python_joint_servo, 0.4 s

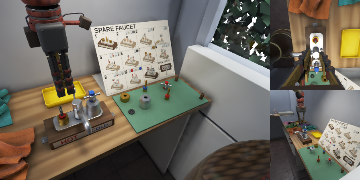R joints -41 15 35 92 -1 38 -69, 446 361 1061, 1 -1 -100, 93 36 0, 24. Torso joints 380. Camera 57 256 1350, 76 -20 -62, -19 -98 9
arm.servo_j([-0.721, 0.264, 0.605, 1.605, -0.022, 0.665, -1.201])
arm.gripper.move(0.024)
torso.move(0.380)

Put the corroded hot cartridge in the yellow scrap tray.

arm.servo_j([-0.766, 0.372, 0.636, 1.541, -0.010, 0.585, -1.166])
